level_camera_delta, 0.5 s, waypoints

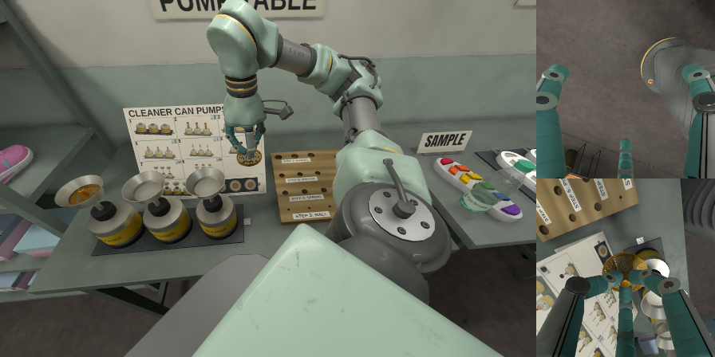R -49 319 383, 1 100 0, -69 1 -72, 8, tips 0 -12 146, 10 6 147, -11 6 147. L -458 380 -196, 0 100 0, 35 0 94, 142, tips 0 82 147, 71 -41 147, -71 -41 147. Base. Head -50 48. Camera 569, 0 74 67, 100 0 0

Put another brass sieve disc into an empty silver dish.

R284497440500500501492t500507497i489493494m511494494 L500500499500500500500 B500500500
